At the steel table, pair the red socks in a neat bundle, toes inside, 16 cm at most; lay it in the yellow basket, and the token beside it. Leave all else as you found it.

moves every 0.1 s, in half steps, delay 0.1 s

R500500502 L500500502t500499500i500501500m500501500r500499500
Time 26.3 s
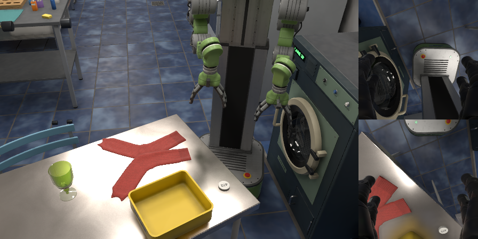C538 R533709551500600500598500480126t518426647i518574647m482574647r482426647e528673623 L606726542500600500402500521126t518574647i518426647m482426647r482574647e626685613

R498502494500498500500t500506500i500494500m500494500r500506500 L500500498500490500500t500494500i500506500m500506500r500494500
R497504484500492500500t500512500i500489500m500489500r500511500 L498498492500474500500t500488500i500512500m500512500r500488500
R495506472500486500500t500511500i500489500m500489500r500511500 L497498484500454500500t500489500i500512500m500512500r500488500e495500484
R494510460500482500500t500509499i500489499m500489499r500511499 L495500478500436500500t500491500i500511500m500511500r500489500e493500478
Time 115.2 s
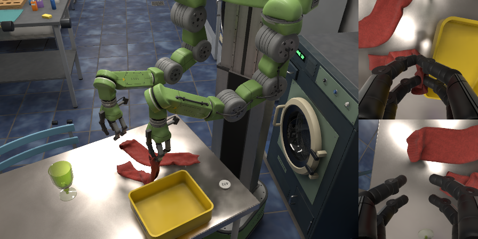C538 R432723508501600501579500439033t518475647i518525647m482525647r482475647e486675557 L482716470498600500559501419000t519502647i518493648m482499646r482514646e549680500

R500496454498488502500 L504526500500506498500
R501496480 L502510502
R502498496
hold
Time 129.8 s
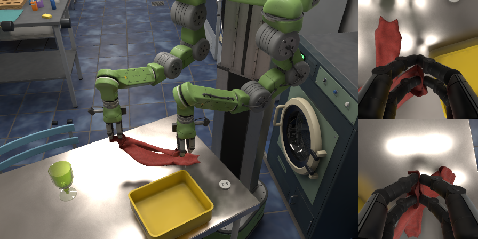C538 R436717502500600500476500597000t520494647i518508648m482506647r482491647e489667557 L506717480500600500519500402000t519502647i518493648m482499646r482514646e573676510

R500500500500436500500 L500502498
R500498500500450502500
R500500500500466502500 L502500500
R502500500500484500500
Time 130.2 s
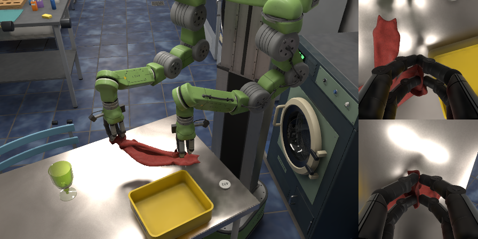C538 R436717502500600500438500579000t521494647i518508648m482507647r482491647e489666557 L506717479500600500519500402000t519502647i518493648m482499646r482514646e573676510

hold
R500498502
hold
hold
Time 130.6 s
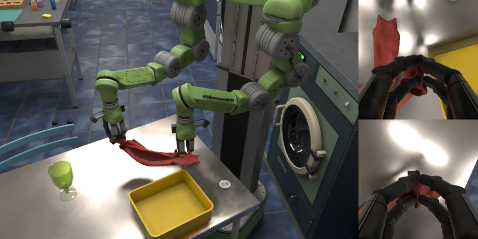C538 R436717502500600500435500576000t521494647i518508648m482507647r482491647e489666557 L506717479500600499519499402000t519502647i518493648m482499646r482514646e573676510

hold
hold
hold
hold
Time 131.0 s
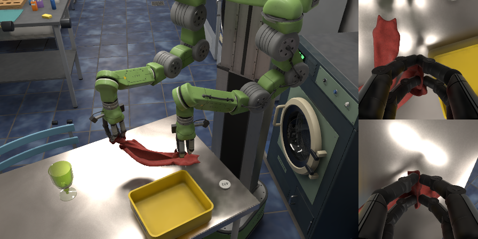C538 R436717502500600500435500576000t521494647i518508648m482507647r482491647e489666557 L506717479500600499519499402000t519502647i518493648m482499646r482514646e573676510

hold
hold
hold
hold
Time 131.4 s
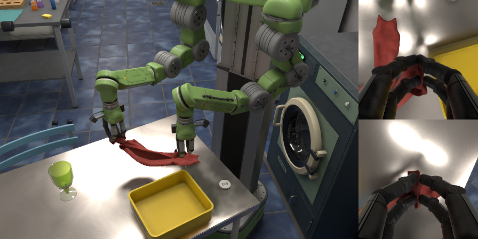C538 R436717502500600500435500576000t521494647i518508648m482507647r482491647e489666557 L506717479500600499519499402000t519502647i518493648m482499646r482514646e573676510

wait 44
Re498516498 Le498498500
hold
L502500500
hold
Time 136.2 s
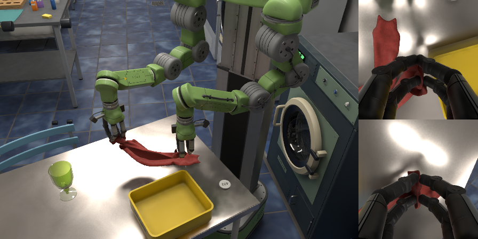C538 R436717502500600500435500576000t521494647i518508648m482507647r482491647e488668557 L506717479500600499519499402000t519502647i518493648m482499646r482514646e573676510

hold
hold
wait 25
R504522502500500498500 L502522504
R506544510 L506544510
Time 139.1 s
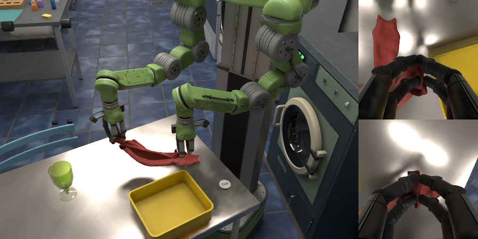C538 R436719502501600500435500576000t521494647i518508648m482507647r482491647e488669557 L505719479500600499519499402000t519502647i518493648m482499646r482514646e573677510

R512548537502498496500 L514548537
R521544563504498496500 L523544563
R525546571504500498500 L527546571
R523548565502500498500 L525548565
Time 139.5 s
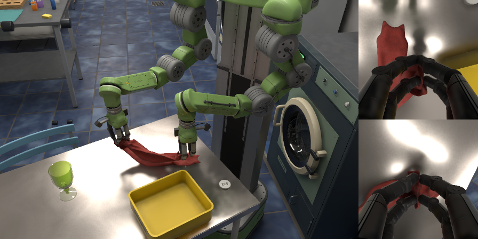C538 R440730513503600503435500576000t521494647i518508648m482507647r482491647e494674564 L509730490500600499519499402000t519502647i518493648m482499646r482514646e581684515

R520552553 L520554553
R514554541 L514556541502500500500
R511550531 L511550531
R509542524i500457468m500459468r500542469 L509540522t499470479i500542468m500537470r500461475
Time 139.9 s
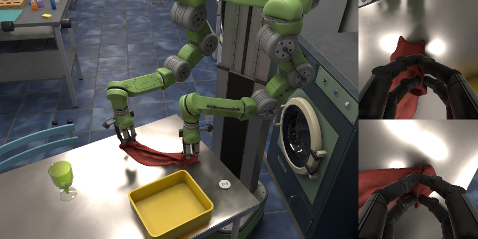C538 R443741523504600503435500576000t521494647i518508648m482507647r482491647e499679571 L512742500500600500519500402000t519502647i518493648m482499646r482514646e587690517

R507526516t498522486i500468479m500470479r500531480 L507526514t499481487i500531479m500526482r500470484
R506512510t498511494i500483492m500485492r500517492 L506512510t500492494i500516491m500511493r500480494
Rt498495499i500503499m500504499r500498499 L504502504t500509499i500496498m500491500r500497500
R500496502t498498499i500500499m500501499r500500499 L504496502t500505500i500499499m500494501r500493501
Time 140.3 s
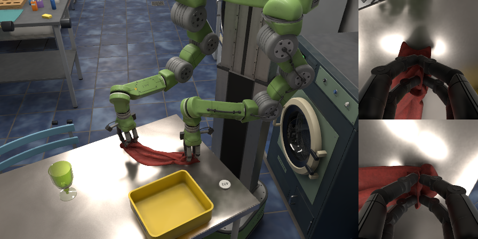C538 R444745525504600503435500576000t520492647i518508647m482508647r482491647e501681572 L513745502500600500519500402000t519505646i518493647m482495646r482512646e588691517

R500492500t498493499i500506499m500507499r500494499 L502492500t500509500i500493500m500489500r500500501
R502490500t499496500i500504500m500504500r500497500 L500490500t500504501i500496501r500500501
R502488500t500493500i500508500m500508500r500492500 L500490500t500508501i500491501m500489500r500507500
R502484500t500497500i500504500m500503500r500496500 L502486502500504500500t500502500i500497500m500498500r500503499
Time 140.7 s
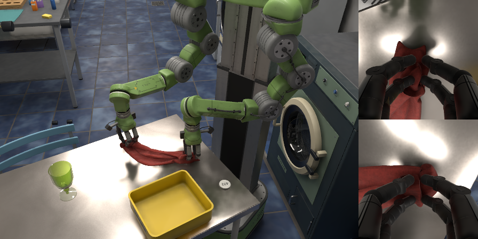C538 R444743525504600503435500576011t518486646i518513647m482514646r482487646e501680572 L513744502500600500519500402010t518513647i518487647m482485646r482512647e588691517

R502470500502500496500t500493500i500508500m500507500r500492500 L502470502500522500500t500507500i500493500m500495500r500508499
R502458502504500494500t500498500i500503500m500503500r500497500 L502458500500540500500t500502500i500498500m500501500r500503500
R500462502504502496500t500493500i500508500m500508500r500493500 L502462500500554500500t500507500i500493500m500495500r500507500
R500472500t500489500i500511500m500511500r500489500 L502472502500562500500t500510500i500489500m500490500r500511500
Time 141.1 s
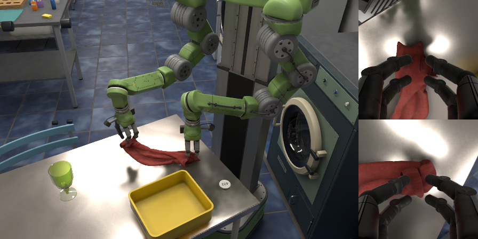C538 R444736525506600505435500576023t518481646i518519647m482519646r482481646e499677571 L513736502500600500492500400020t518519647i518482647m482482646r482518647e588687517

R502480500502500498500t500487500i500513500m500513500r500487500e494498496 L500480500500564500500t500514500i500486500m500486500r500514500
R502484502e494502496 L502484500500564500500t500510500e498492500
R502486500t500496500m500505500 L502486502500566500500
R502488500500500498500 L502490502500566500500
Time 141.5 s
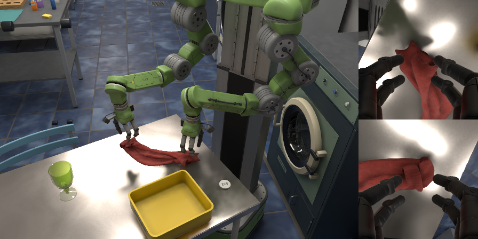C538 R444733525507600506435500576047t518468646i518532647m482532647r482468646e498676570 L513733502500600500445500416047t518532647i518469647m482469647r482531647e588685517

R500490502 L502492500500566500500
R502492502 L502492500500566500500
L502494502500564500500
R502496500 L500496502500562500500
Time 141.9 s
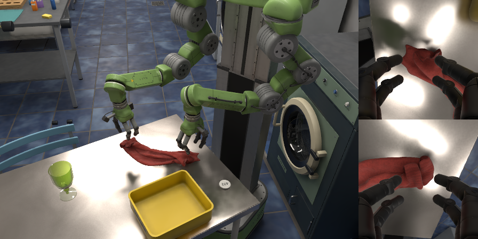C538 R444731525508599506435501576048t518468646i518532647m482532647r482468646e498675570 L513731502500600500412500453048t518532647i518468647m482468647r482532647e588682517

L502498500500548500500
L502498500500532500500
L502500502500516500500
hold
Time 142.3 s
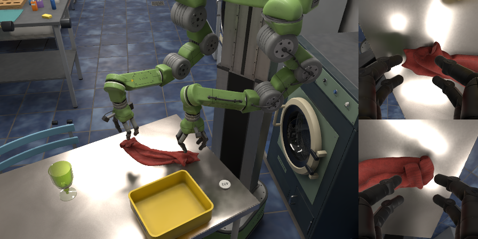C538 R444731525508599506435501576048t518468646i518532647m482532647r482468646e498675570 L513731502500600500402501478048t518532647i518468647m482468647r482532647e588680517

hold
hold
R510514498498496504500t500505500i500495500m500495500r500504500 L490514506500506502500t500497499i500504499m500503499r500497499
R518530497496492506500 L477532511500512502500t500492498i500512497m500511498r500489498
R518540499494492508500t500505500i500495500m500495500r500504500 L477542511498512500500t500497499i500504499m500504499r500496499
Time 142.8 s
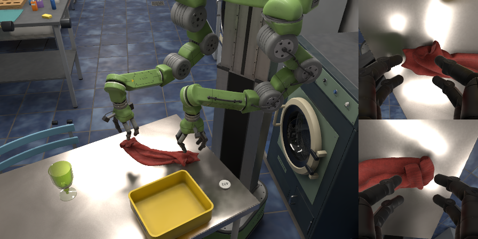C538 R445733525506600505434500575044t518470647i518530647m482530647r482469646e500677571 L511734503500600500402500481044t518531646i518470646m482469646r482531646e586682516

R512544499492494508500t500504500i500496500m500496500r500504500 L486546507500508500500t500501501i500498501m500499501r500501501
R506542500494498506500t500503499i500495499m500496499r500504499 L494542504500504500500
R504536502496500504500t500511497i500484495m500484495r500516496 L500538502t500499501i500501501m500501501r500499501
R502528502498500504500t500504500i500496500m500496500r500503500 L502528500500500502500t500495500i500505500m500504500r500495500
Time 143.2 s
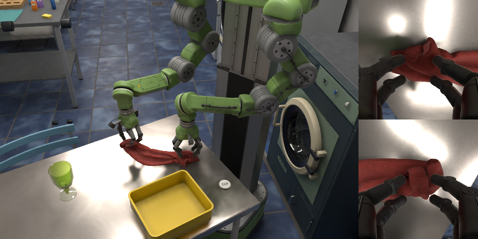C538 R447743524502600501431500572033t518475646i518524646m482524646r482474646e504682574 L508743504501600500401501487042t518530647i518471647m482471646r482529647e584685516

R502520500498500504500t500502501i500498501m500498501r500502501 L502520500t500494500m500505500
R502510500t500501502i500500503m500500503r500500503 Lt500495500i500505500m500505500r500495500
Rt500503501r500502501 L500502502t500495500i500505500m500505500r500495500
R502500500t500504500i500496500m500496500r500504500 L500500500t500495500i500505500m500505500r500495500
